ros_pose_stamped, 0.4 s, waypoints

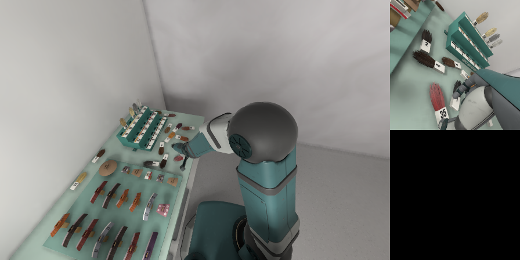R 367 348 42, 17 -9 -98, 46 89 0, 29, tips 15 16 124, 15 78 125, 7 43 74. Base. Head 13 50. Camera 15 191 715, 63 15 -77, 23 -97 0
pose: {position: {x: 0.3673, y: 0.3480, z: 0.0416}, orientation: {x: 0.238, y: 0.966, z: -0.024, w: 0.093}}
gripper: {position: 0.0293}
thumb: {thumb_x: 0.0149, thumb_y: 0.0161, thumb_z: 0.1242}
index: {index_x: 0.0150, index_y: 0.0775, index_z: 0.1254}
middle: {middle_x: 0.0066, middle_y: 0.0433, middle_z: 0.0743}
base: {forward: 0.0000, left: 0.0000, turn_left: 0.000}
head: {pan: 0.233, tilt: 0.873}

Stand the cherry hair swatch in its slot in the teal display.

pose: {position: {x: 0.3677, y: 0.3478, z: 0.0209}, orientation: {x: 0.236, y: 0.967, z: -0.022, w: 0.096}}
gripper: {position: 0.0296}
thumb: {thumb_x: 0.0150, thumb_y: 0.0159, thumb_z: 0.1242}
index: {index_x: 0.0151, index_y: 0.0777, index_z: 0.1254}
middle: {middle_x: 0.0066, middle_y: 0.0433, middle_z: 0.0744}
